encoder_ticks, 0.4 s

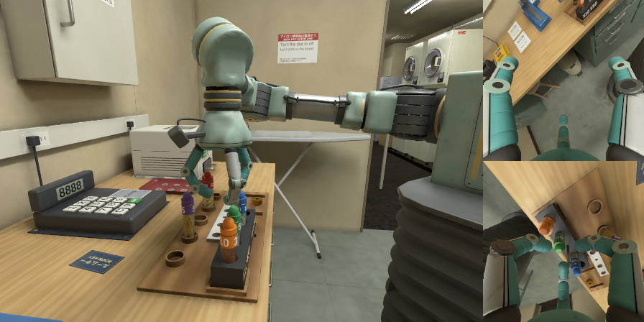R joints 95 48 -77 103 -132 133 -76, 484 -262 142, 1 1 -100, -11 -99 -1, 39, tips 0 -28 132, 24 13 133, -23 14 132. L joints 75 58 -25 140 -114 108 -95, 379 180 265, 48 -55 -68, -78 -62 -4, 142, tips 0 82 147, 71 -41 147, -71 -41 147. Torso joints 267. Base. Camera 646 121 308, -44 -86 -23, -89 46 0
3127,2598,1177,3224,545,3557,1181,39,0,-28,132,24,13,133,-23,14,132,2900,2709,1763,3645,750,3276,962,142,0,82,147,71,-41,147,-71,-41,147,267,0,0,2048

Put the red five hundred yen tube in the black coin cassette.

3197,2763,1090,3216,587,3525,838,39,0,-27,132,24,13,132,-24,14,133,2900,2709,1762,3645,750,3276,961,142,0,82,147,71,-41,147,-71,-41,147,266,0,0,2048
